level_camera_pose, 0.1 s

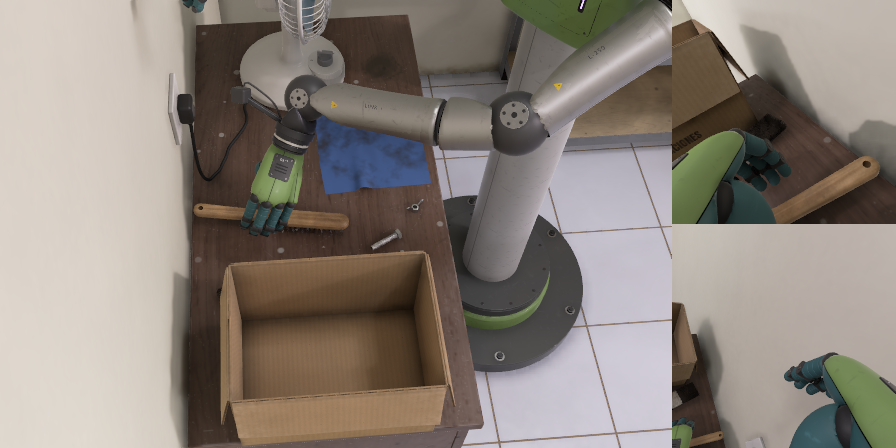R -128 680 809, 0 100 0, -70 0 -71, 96, tips 15 -12 123, 21 106 124, 4 106 125, -13 107 122, -28 104 102. L -134 1140 770, -34 94 2, 15 3 99, 48, tips 15 -15 124, 21 -79 126, 4 -78 125, -12 -79 122, -28 -79 109. Camera 1991, 1 84 55, 100 -1 0
R468670452500600500430500429096t500500500i500500500m500500500r500500500l500500500 L466785442466594502515503599048t500500500i500500500m500500500r500500500l500500500

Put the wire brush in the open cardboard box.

L465789443466594502515503599040t500496500i500505500m500505500r500505500l500505500
